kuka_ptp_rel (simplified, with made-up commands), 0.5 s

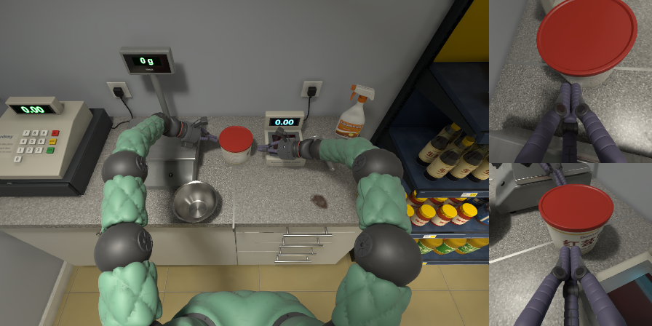R joints 14 54 23 61 66 52 14, 706 -72 975, 35 84 -41, 87 -12 48, 2. L joints 13 72 1 47 37 58 86, 765 126 967, 24 -73 -63, -88 -44 17, 2. Torso joints 321. Camera 51 0 1783, 59 0 -81, -1 -100 0

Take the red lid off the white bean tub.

R: PTP_REL {A1 -2.19, A2 3.41, A3 -0.30, A4 -2.66, A5 1.51, A6 -1.54, A7 0.20}
R: GRIP(0.0)
L: PTP_REL {A1 -0.31, A2 0.14, A3 0.38, A4 0.25, A5 0.31, A6 -0.76, A7 -0.31}
L: GRIP(0.0)
